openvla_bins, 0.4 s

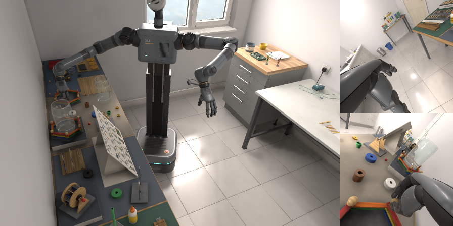R -777 -111 1820, -4 83 56, 38 53 -76, 8, tips 17 34 124, 24 58 125, 6 60 124, -14 43 57. L 213 -22 1489, -5 79 61, -45 -56 70, 96, tips 17 13 122, 29 -106 123, 6 -107 125, -18 -107 121. Base. Camera 1143, 6 -79 -61

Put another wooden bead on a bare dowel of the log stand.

128 133 131 128 128 128 0 128 128 128 128 128 128 128 128 128 128 128 128 128 128 128 128 128 128 255 128 128 128 128 128 128 128 128 128 128 128 128 128 128 128
